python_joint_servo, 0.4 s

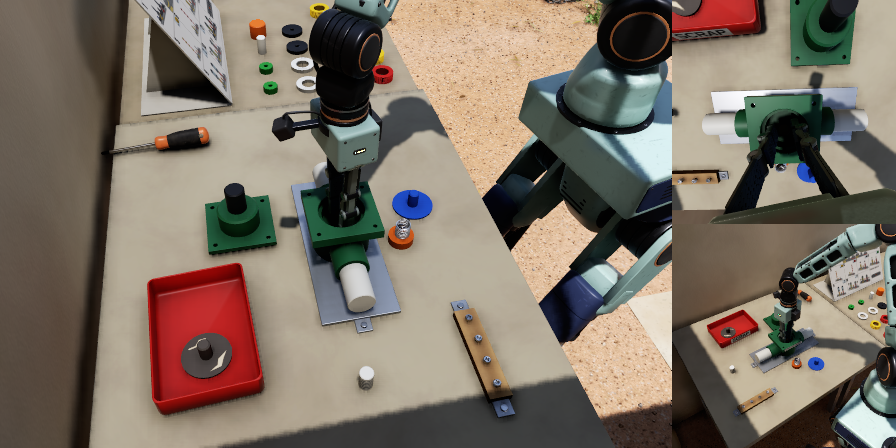R joints 45 40 51 114 -43 47 30, 470 -36 84, 1 0 -100, 3 -100 0, 25. Torso joints 347. Base. Camera 726 516 717, -27 -62 -74, -92 40 1
arm.servo_j([0.794, 0.697, 0.896, 1.996, -0.755, 0.814, 0.515])
arm.gripper.move(0.025)
torso.move(0.347)
base.move(0.000, 0.000, 0.000)

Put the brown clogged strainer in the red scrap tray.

arm.gripper.move(0.015)
